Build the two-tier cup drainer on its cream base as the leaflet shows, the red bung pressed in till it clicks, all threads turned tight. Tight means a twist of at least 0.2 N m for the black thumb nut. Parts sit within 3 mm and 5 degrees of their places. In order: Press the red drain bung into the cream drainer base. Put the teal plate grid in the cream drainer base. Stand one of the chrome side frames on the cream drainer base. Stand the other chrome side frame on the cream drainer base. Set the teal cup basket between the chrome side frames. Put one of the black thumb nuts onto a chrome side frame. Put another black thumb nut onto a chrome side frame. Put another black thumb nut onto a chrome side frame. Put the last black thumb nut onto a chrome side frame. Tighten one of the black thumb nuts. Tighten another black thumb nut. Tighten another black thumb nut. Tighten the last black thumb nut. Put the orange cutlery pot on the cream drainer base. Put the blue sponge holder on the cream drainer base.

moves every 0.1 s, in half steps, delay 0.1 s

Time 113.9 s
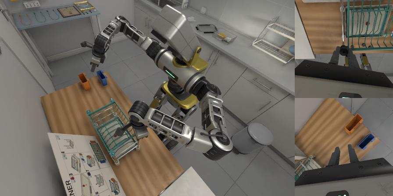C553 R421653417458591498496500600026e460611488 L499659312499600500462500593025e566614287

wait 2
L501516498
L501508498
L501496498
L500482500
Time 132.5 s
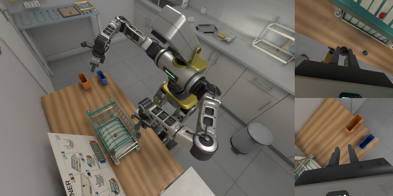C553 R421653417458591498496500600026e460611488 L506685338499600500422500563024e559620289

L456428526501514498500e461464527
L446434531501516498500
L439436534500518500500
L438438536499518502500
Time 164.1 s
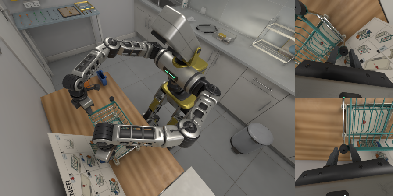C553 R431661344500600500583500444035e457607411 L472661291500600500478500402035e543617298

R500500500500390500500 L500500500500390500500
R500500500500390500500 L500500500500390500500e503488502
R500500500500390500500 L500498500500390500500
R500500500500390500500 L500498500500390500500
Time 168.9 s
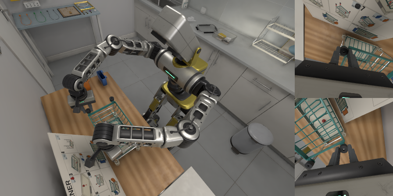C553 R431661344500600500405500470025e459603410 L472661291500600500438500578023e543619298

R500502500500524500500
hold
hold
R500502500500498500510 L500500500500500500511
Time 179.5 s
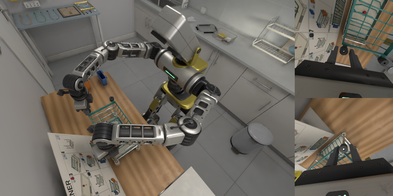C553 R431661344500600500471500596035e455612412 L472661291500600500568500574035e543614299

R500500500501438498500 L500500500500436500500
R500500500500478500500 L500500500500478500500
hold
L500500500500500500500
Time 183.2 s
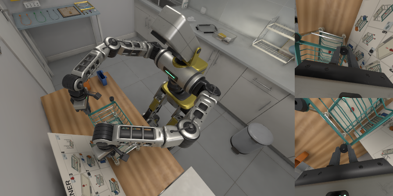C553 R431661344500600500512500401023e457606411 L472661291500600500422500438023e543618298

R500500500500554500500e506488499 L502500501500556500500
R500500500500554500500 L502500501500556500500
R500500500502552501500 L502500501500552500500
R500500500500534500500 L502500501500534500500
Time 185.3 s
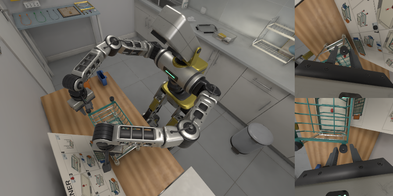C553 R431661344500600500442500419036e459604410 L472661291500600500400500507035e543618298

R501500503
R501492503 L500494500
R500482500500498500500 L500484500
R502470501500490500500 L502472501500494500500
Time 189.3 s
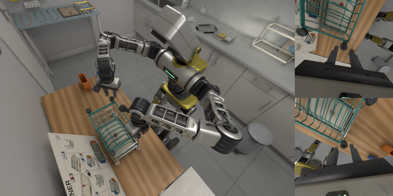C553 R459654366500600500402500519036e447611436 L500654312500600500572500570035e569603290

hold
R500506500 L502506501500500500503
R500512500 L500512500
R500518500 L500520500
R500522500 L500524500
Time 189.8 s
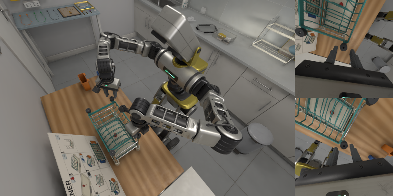C553 R459656366500600500402500519036e447613436 L500655312500600500572500570038e569604290

R500524500 L500524500
R500522500 L500522500
R500516500 L500516500
R500508500 L500510500
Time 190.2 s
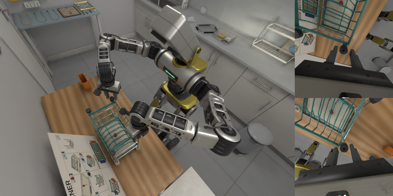C553 R459660366500600500402500519036e447615436 L500660312500600500572500570038e568605289

R500504500
Re502494501
Le501494503
hold
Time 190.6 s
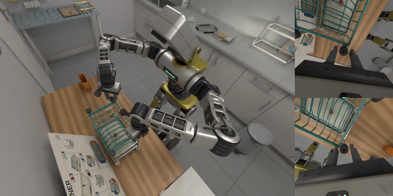C553 R459661366500600500402500519036e447615436 L500661312500600500572500570038e568606289

hold
R500500500500500500464 L500500500501500498461
hold
hold
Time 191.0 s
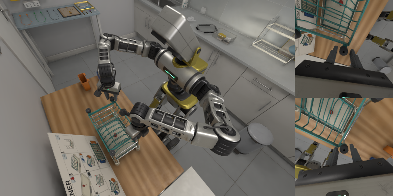C553 R459661366500600500402500519025e447614436 L500661312500600500572500570024e568605290

hold
R500500500500508500500 L499500502500508500500
R500500500500546500500 L499500502502546501500
R500500500500588500500 L500502500502588501500
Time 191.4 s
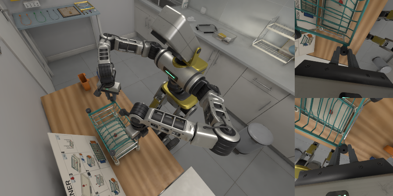C553 R459661366500600500402500521024e447614436 L500661312500600500573500568023e568605290

R500500500500606500500 L500502500500606500500
R500500500500610500500e503484502 L500502500500610500500
R500500500500610500500 L502502501502610501500
R500500500500610500500 L502502501502610501500
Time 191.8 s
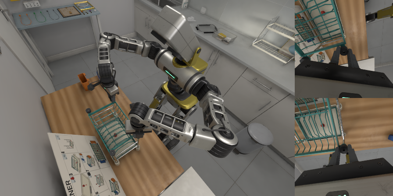C553 R459661366500600500442500581024e447612437 L500661312500600500600500501023e568608289

R500500500500610500500 L502502501500610500500e498506499
R500500500500610500500 L502502501500610500500
R500500500500610500500e506482499 L502502501500612500500
R500500500502610501500 L502502501500612500500
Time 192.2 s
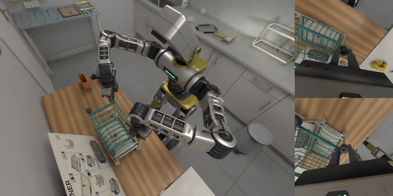C553 R459661366500600500521500598024e448610437 L499661312500600500568500427023e568611288

R500500500500610500500 L502502501500610500500
R500500500500612500500 L502502501501610498500
R500500500500612500500e508480496 L502502501501610498500
R501500498500610500500 L500502500500610500500
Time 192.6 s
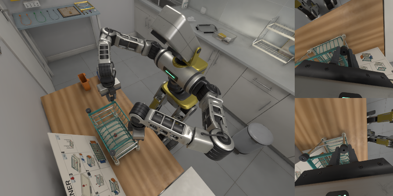C553 R459661366500600500587500549024e449607437 L499661312500600500491500400023e567614287

R501500498500610500500 L502502501500610500500e501506498
R500500500500610500500 L502502501501610498500
R500500500500610500500 L502502501501612498500
R500500500500610500500e508480498 L500502500500612500500
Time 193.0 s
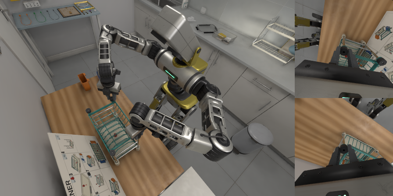C553 R459661366500600500595500468024e450603437 L499661312500600500420500440023e567615287

R501500498500610500500 L500502500500610500500
R501500498500610500500 L500502500500610500500
R500500500500610500500e511478498 L500502500500610500500
R500500500500610500500 L500502500500610500500
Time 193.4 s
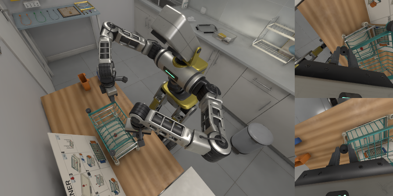C553 R459661366500600500540500408024e452599437 L500661312500600500402500520023e566618287

R500500500500610500500 L500502500500610500500e500502500
R500500500500610500500 L500502500500610500500
R500500500500610500500 L500502500500610500500
R500500500500602500500e515474496 L500502500500604500500
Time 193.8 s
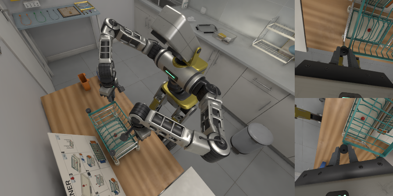C553 R459661366500600500449500414024e455593436 L500661312500600500458499591023e566620286

R500500500500564500500 L500502500500564500500
R500500500500524500500 L500502500500522500500
hold
hold
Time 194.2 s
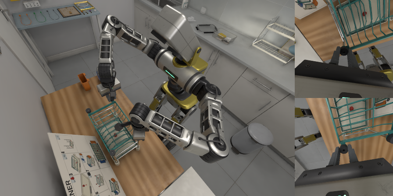C553 R459661366500600500420500440024e456590436 L500661312500600500496500600023e566620286

R500500500500498500510 L500502500500500500512
hold
hold
hold
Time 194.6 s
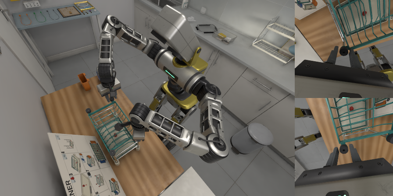C553 R459661366500600500420500439034e456590436 L500662312500600500497500600035e566620286

R500500500500492500500 L500498500500492500500
R500500500500454500500 L500498500500452500500
R500500500500414500500 L500500500500412500500
R500502500500394500500 L500500500500394500500
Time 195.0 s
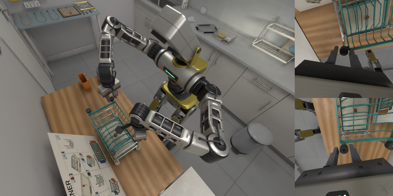C553 R459661366500600500437500422034e456591436 L500661312500600500472500596035e566620286

R500502500500390500500 L500500500500390500500e502490501
R500500500500390500500 L500500500500390500500
R500498500500390500500 L500500500500390500500
R500500500500390500500e493516500 L500500500500390500500e502488501
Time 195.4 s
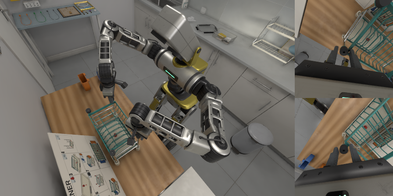C553 R459661366500600500515500401034e453597437 L500661312500600500410500544035e566619287

R500502500500390500500 L500500500500390500500
R500500500500390500500 L500500500500390500500
R500500500500390500500 L500500500500390500500
R500500500500390500500 L500500500500390500500
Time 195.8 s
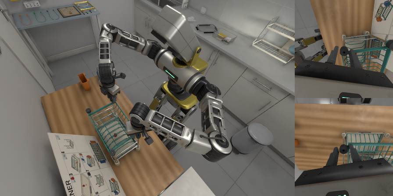C553 R459661366500600500584500445034e451601437 L500662312500600500407500463035e567617287

R500500500500390500500e496512499 L500500500500390500500e503486502
R500500500500390500500 L500500500500388500500
R500498500500390500500 L500498500500390500500
R500500500501390498500 L500500500500390500500
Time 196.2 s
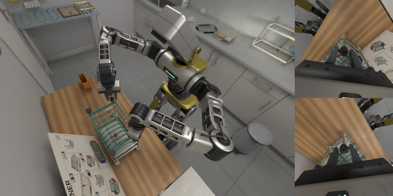C553 R459661366500600500597500525034e449605437 L500662312500600500466500406035e567614287

R500502500500390500500 L500500500500390500500
R500500500500390500500e497510501 L500500500500390500500e503484502
R500500500500390500500 L500500500500390500500
R500500500500390500500 L500498500500390500500
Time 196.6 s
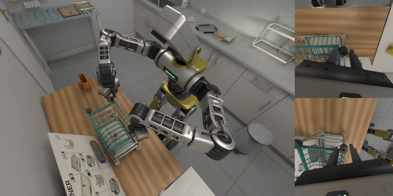C553 R459661366500600500546500589034e448608437 L500661312500600500547500412035e567612288

R500500500500390500500 L500500500500390500500
R500500500500390500500e497510501 L500500500500390500500
R500500500500390500500 L500500500500390500500
R500500500500390500500 L500500500500390500500e501482506
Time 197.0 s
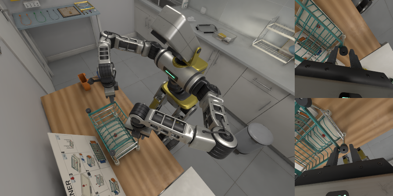C553 R459661366500600500465500594034e447611437 L500661312500600500597500476035e568610288

R500500500501390498500 L500500500500390500500
R500500500500390500500 L500498500500390500500
R500500500500396500500e499506497 L500498500501398498500
R500500500502436501500 L500500500501436498500
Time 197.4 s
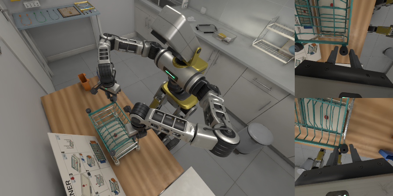C553 R459661366500600500407500537034e447614436 L500661312500600500584500555035e568607289

R500500500500478500500 L500500500500476500500
R500500500 L500500500
hold
R500500500500500500466 L500500500500502500465
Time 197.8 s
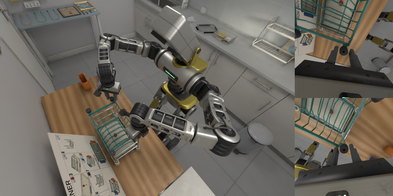C553 R459661366500600500402500519034e447615436 L500661312500600500571500570035e568606289

hold
hold
hold
R500500500500508500500 L500500500500508500500
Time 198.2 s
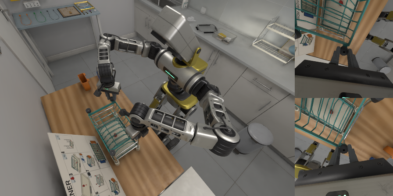C553 R459661366500600500402500518025e447615436 L500661312500600500572500570023e568606289

R500500500500548500500 L500500500500546500500
R500500500500588500500 L500500500500588500500
R500500500502606501500 L500500500500606500500e499508497
R500500500502610501500 L500500500500610500500
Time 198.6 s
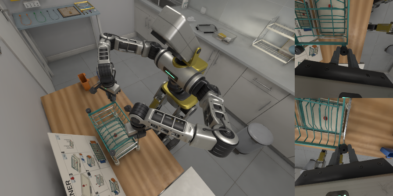C553 R459661366500600500420500559025e447614436 L500661312500600500595500532023e568608289

R500500500500610500500e503484502 L500500500500610500500
R500500500502610501500 L500500500500610500500
R500500500502610501500 L500500500501610503500
R500500500500610500500 L500500500502610501500
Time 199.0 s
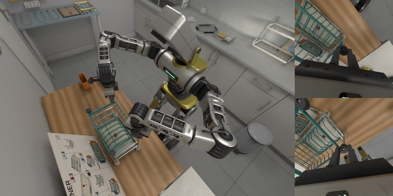C553 R459661366500600500490500600025e447611437 L500661312500600500587500451023e568610288

R500500500500612500500e506482499 L500500500500610500500
R500500500500612500500 L500502500502610501500
R500500500500610500500 L502502501502612501500e501506498
R500500500501610498500 L502502501500612500500
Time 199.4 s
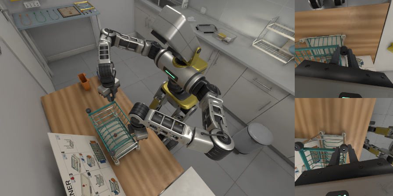C553 R459661366500600500568500574025e448608437 L499661312500600500522500402023e567613288

R500500500500610500500 L502502501502610501500
R500500500500610500500e507480500 L500502500502610501500
R500500500501610498500 L500502500500610500500
R500500500501610498500 L500502500500610500500
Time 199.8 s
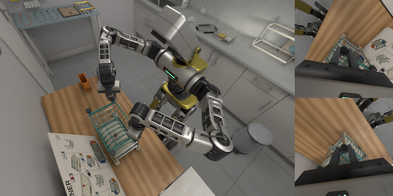C553 R459661366500600500600500499025e449605437 L499661312500600500442500418023e567615287

R500500500500610500500 L500502500500610500500
R501500498500610500500e508480498 L500502500500610500500e500504500
R501500498500610500500 L500502500501610498500
R500500500500610500500 L500502500501610498500
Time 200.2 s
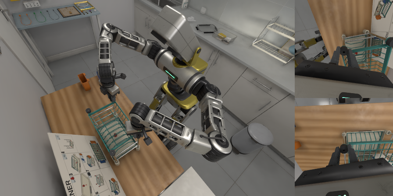C553 R459661366500600500566500425025e451601437 L500661312500600500401500488023e567617287

R500500500500610500500 L500502500500612500500
R500500500500610500500e513476499 L500502500500612500500
R501500498500610500500 L500502500500610500500
R501500498500610500500 L500502500500610500500
